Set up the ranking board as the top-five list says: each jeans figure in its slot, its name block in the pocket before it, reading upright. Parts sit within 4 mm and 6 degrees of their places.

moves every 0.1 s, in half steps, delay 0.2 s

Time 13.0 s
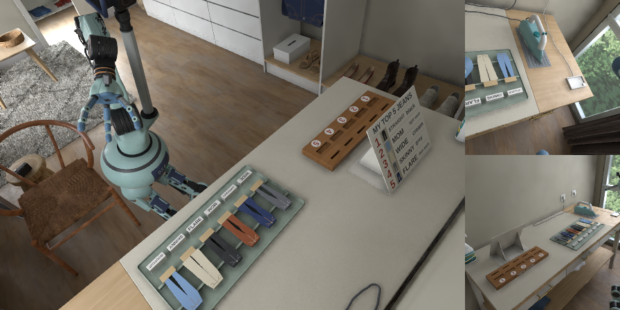C548 R388639408507554416400502493142t500418647i571541647m429541647e343620535

hold
B501501499
B503504496
B507508493
B511513489
B514517485
B517520482
B520523479
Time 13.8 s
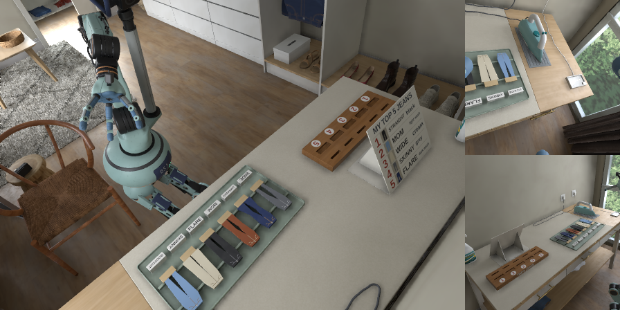C548 R389639409505554416400502495142t500418647i571541647m429541647e347620537

B523526476
B525529474
B528532472
B529534470
B531535468
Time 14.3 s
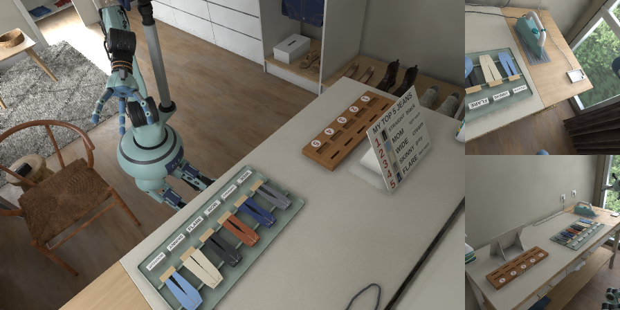C548 R398639414498554416400502503142t500418647i571541647m429541647e366620545

B531535467
B532536467
B532537467
B532536467
B531535468
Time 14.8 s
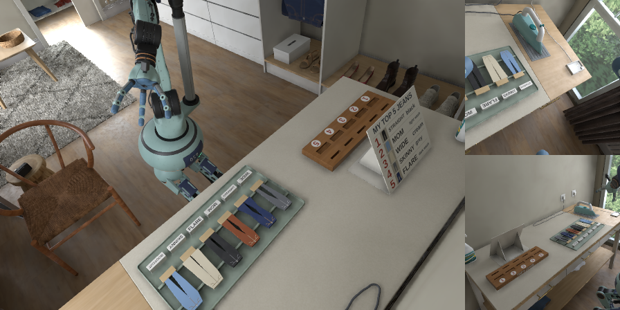C548 R410639421488554417401502516142t500418647i571541647m429541647e395620555

B530534469
B529533470
B527532471
B525529474
B523526477
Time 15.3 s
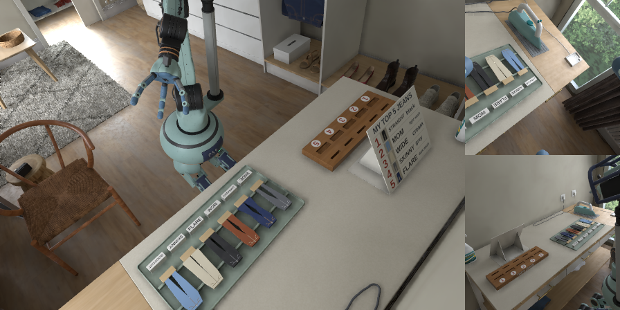C548 R424639425478554419404502528142t500418647i571541647m429541647e425620560

B519522480
B515518483
B513515486
B510512490
B506508493
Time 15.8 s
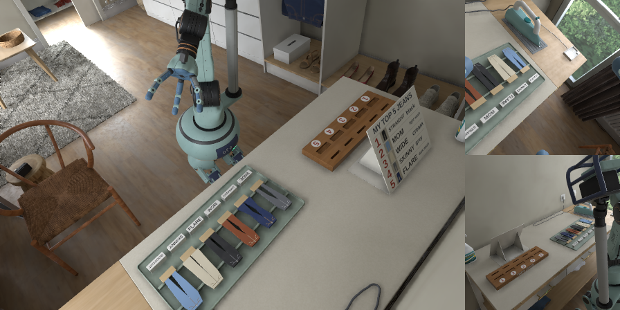C548 R434639428471554421407502536142t500418647i571541647m429541647e446620562

B503504497
hold
hold
hold
hold
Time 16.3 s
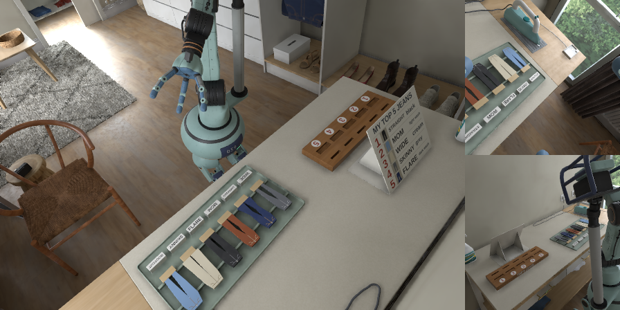C548 R436639428469554422407502538142t500418647i571541647m429541647e452620562

R513502501500496500500
R531504500501490498500
R556506501502484493500
R581508500504476491500
R599512499506472486500
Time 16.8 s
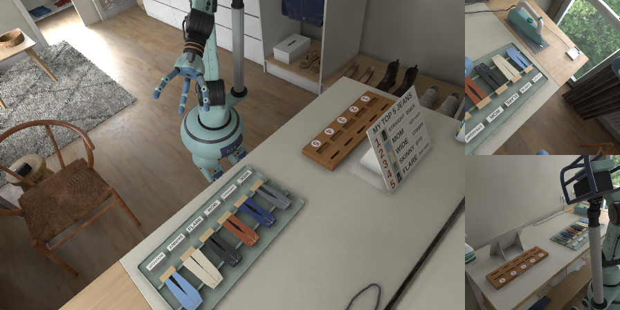C548 R439639428472554421406502535142t500418647i571541647m429541647e450620562

R608512499510472483500
R610512500512472482500
R612514500512472482500
R610512498512472484500
R614512499515472486500
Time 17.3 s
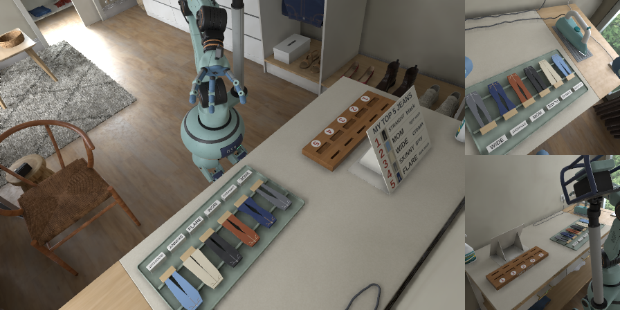C548 R466642428498561421402513512142t500418647i571541647m429541647e440619558

R612512498515474486500
R612512498515476486500
R612512498513478488500
R612512498513478488500
R612512500513478488500
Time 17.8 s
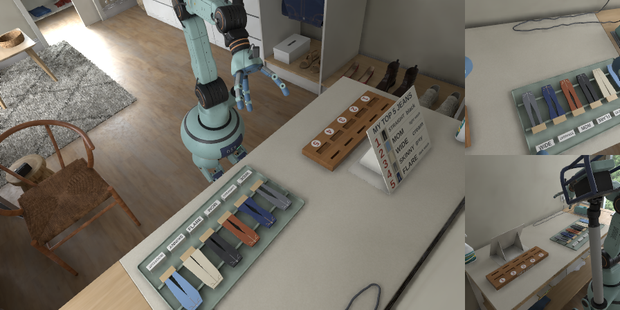C548 R497645428524569432403525492142t500418647i571541647m429541647e438615544

R612512500514480490500
R610514498514482490500
R612514498513482488500
R612512498511482489500
R610512498512484490500
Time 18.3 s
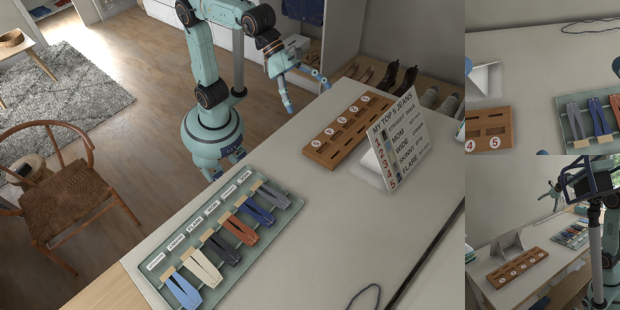C548 R527649428541574447409535478142t500418647i571541647m429541647e446615526

R612514498511484489500
R612514498511486489500
R612514498509486489500
R610514498509486487500
R612514498509486487500
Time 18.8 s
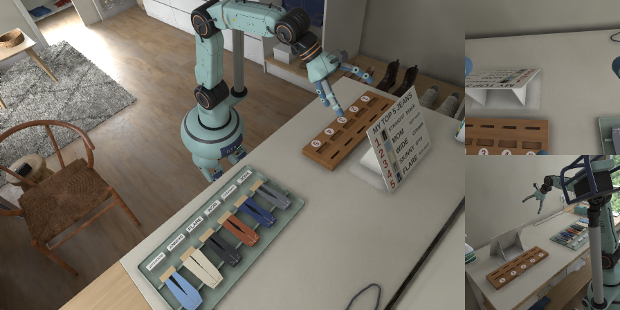C548 R558652429554575463416546470142t500418647i571541647m429541647e462619510

R610512498508488485500
R610514498506488486500
R606514499506490486500
R593514499504492486500
R579512499501492487500
